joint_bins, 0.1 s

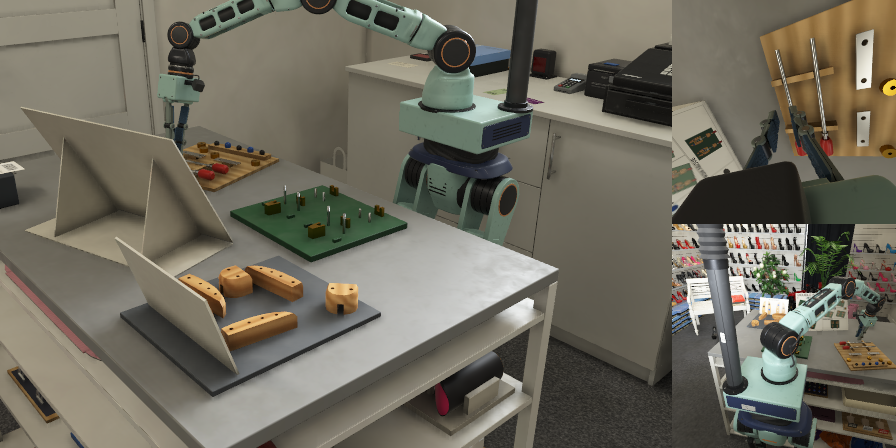R joints 37 62 -7 51 22 60 21, 611 -404 81, 24 9 -97, -92 -31 -26, 21. Torso joints 429. Base. Camera 1454 1177 638, -61 -69 -40, -75 66 1

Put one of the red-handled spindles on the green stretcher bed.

129 128 129 133 129 123 125 39 128 128 128 128
